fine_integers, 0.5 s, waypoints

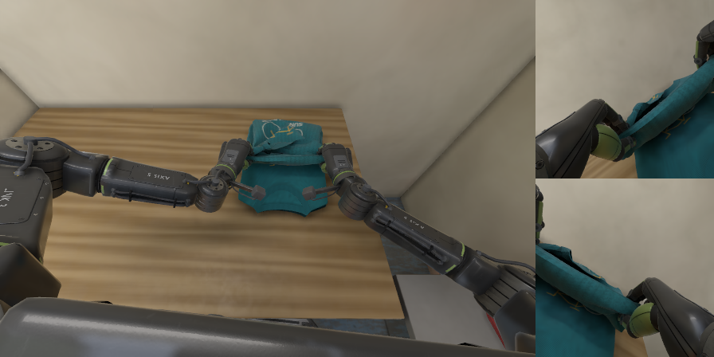R 548 -111 108, 58 15 -80, 80 10 60, 1, tips 13 41 123, 20 57 126, 5 58 127, -13 50 122, -28 50 109. L 532 107 116, 59 -13 -80, -80 9 -60, 0, tips 20 -34 124, 22 -52 126, 5 -48 126, -13 -47 121, -28 -49 109. Base. Head 6 54. Camera 96 7 625, 58 6 -81, 10 -100 0
54763,-11082,10778,17440,20333,7287,146,1334,4127,12251,1994,5713,12596,474,5831,12711,-1288,4966,12186,-2777,5016,10900,53217,10673,11636,-17577,20108,-7236,48,1993,-3424,12420,2195,-5163,12609,475,-4781,12600,-1297,-4705,12133,-2798,-4890,10945,0,0,0,981,9501

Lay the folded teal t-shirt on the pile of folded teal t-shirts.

53373,-11225,9791,17675,20573,6969,0,2138,7792,9984,1921,3222,11345,498,4137,11815,-1242,4941,12191,-2770,5012,10900,51790,10538,10597,-17766,20352,-6838,0,2082,-7698,10010,1781,-2390,11181,497,-3479,11821,-1293,-4688,12125,-2750,-4928,10942,-4,-1,-1,975,9500
